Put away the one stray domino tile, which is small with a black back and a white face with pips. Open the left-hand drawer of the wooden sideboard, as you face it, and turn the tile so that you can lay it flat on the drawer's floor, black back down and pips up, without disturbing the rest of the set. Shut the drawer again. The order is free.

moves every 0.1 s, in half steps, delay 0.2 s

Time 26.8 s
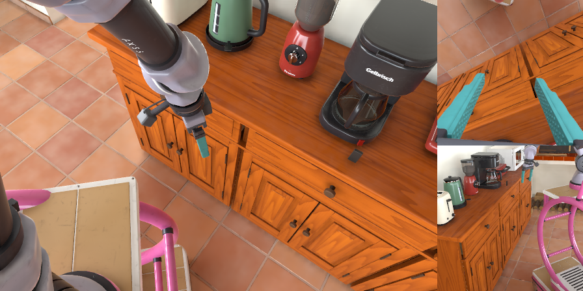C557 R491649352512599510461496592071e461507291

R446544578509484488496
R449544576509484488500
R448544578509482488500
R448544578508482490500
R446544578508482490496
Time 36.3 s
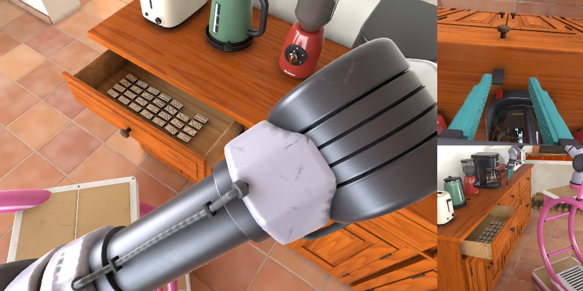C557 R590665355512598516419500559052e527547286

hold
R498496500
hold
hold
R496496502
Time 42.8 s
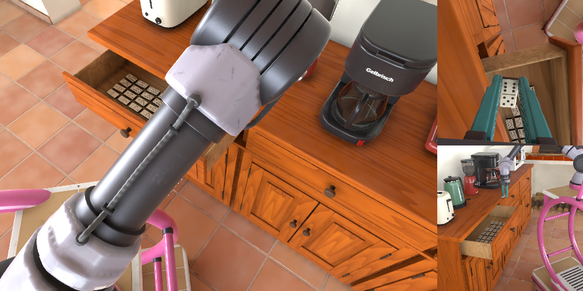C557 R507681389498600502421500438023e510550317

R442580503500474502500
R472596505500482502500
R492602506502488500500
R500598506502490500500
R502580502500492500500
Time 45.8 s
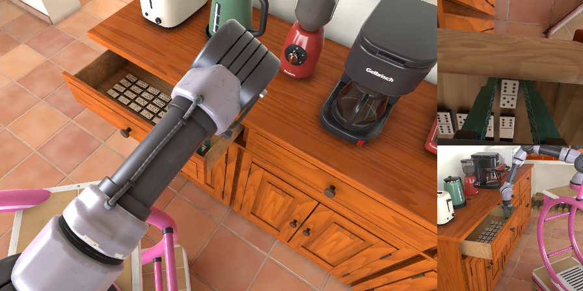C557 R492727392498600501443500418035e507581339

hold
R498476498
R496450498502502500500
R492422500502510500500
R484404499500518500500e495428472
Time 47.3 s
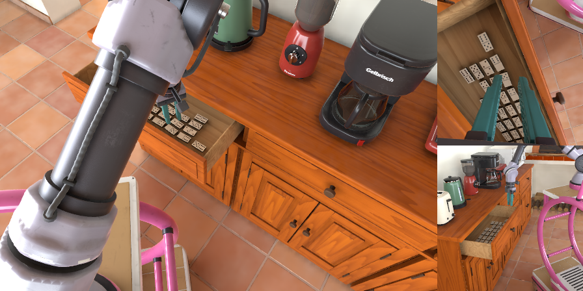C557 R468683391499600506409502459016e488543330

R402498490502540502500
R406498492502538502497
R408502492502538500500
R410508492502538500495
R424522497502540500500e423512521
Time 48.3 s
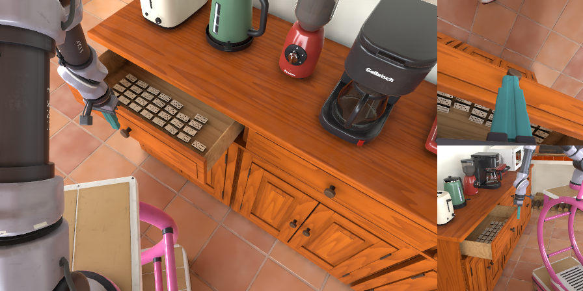C557 R426694390504600508405501531000e444543343

R489572512502532500500
R492554510502524500500
R496528504502514500500
R498508500502504500500
hold
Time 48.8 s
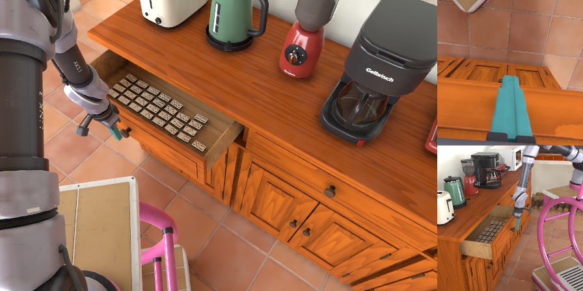C557 R422713393506600508418501557000e431559352

hold
R506498508
R513498521
R523498531504500498500
R528498539506500496500
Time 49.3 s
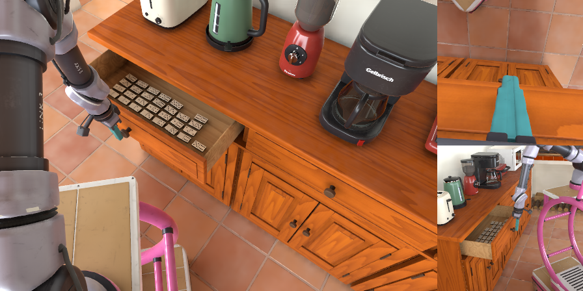C557 R423713395506599508418500557000e430560353

R541500558510500492500
R551500574512500491500
R556498583514500491500
R558498585516500491500
R556498583516500491500
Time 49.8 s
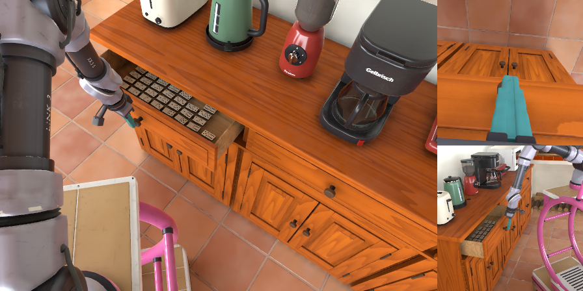C557 R433714409512598516418501557000e433564355

R554498583514500491500
R553498578514500491500
R547498570512500491500
R534498550508500494500
R523496533
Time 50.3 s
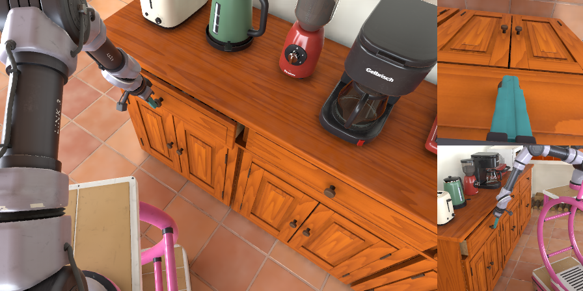C557 R449714431520594528418500557000e434572358

R511496515
hold
R500498500
hold
R498496498500500500521
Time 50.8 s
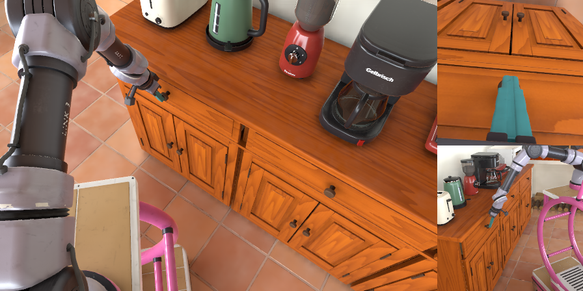C557 R453714437521593530418500557000e437576360

R489484483498500502500
R476470465494500506540
R460454444488500507540
R457446432484500509540e535434476
R459450438483500511540e537444478
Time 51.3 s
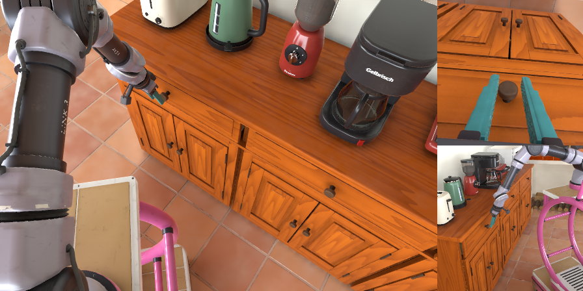C557 R450710432519594527418500557040e438572359

R470462453488500509500e527460481
R479478471e514480491
hold
R500498496498500500500
hold
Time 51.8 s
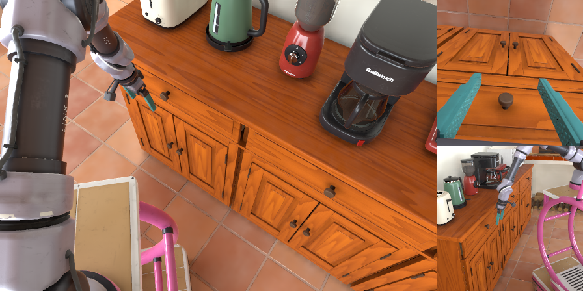C557 R441700421512598518418500557080e444559353

hold
hold
hold
hold
hold
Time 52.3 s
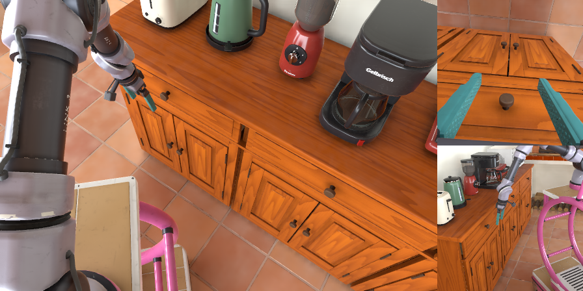C557 R442700421512598517418500557080e444560353

hold
hold
hold
hold
hold
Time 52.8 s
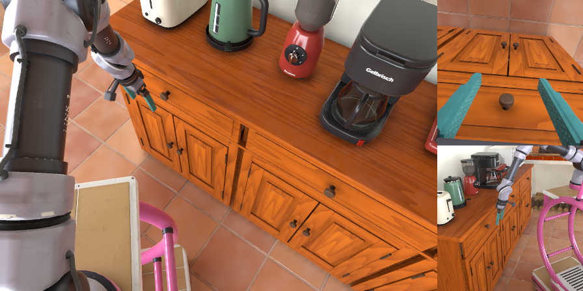C557 R442700421512598517418500557080e444560353

hold
hold
hold
hold
hold
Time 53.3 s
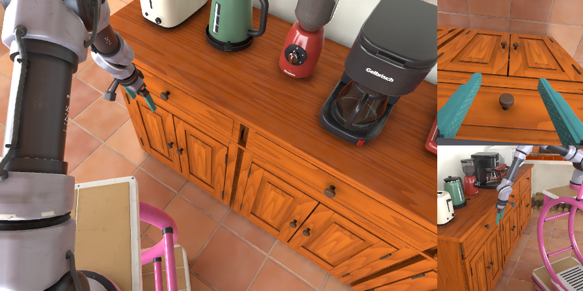C557 R442700421512598517418500557080e444560353

done
